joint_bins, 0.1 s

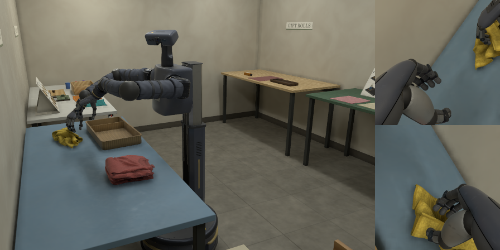R joints 86 63 -103 98 84 -37 2, 565 -286 90, -1 0 -100, 83 56 -1, 34, tips 15 24 124, 21 73 125, 4 73 125, -12 74 121, -28 76 109. L joints 97 25 -94 110 58 -65 65, 527 -30 232, 8 -5 -100, -87 48 -10, 50, tips 15 -14 124, 21 -79 126, 4 -79 125, -13 -80 121, -28 -82 109. Torso joints 694. Base. Camera 747 1815 724, -39 -87 -30, -91 42 -1

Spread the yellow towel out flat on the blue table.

127 129 128 129 128 130 128 99 128 128 128 128 128 128 128 128 128 128 128 128 128 128 128 128 128 128 128 128 128 128 134 128 128 128 128 128 128 128 128 128 128 128 128 128 128 128 128 128 128 128
